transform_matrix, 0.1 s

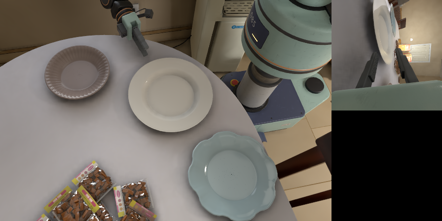R 553 42 51, -33 92 -21, -7 20 98, 38. Camera 612 598 785, -10 -41 -90, -98 19 2
matrix: -0.941 -0.068 -0.332 0.553 -0.339 0.196 0.920 0.042 0.002 0.978 -0.208 0.051; gripper: 0.038

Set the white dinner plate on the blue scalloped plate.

matrix: -0.941 -0.068 -0.332 0.550 -0.339 0.197 0.920 0.051 0.003 0.978 -0.209 0.043
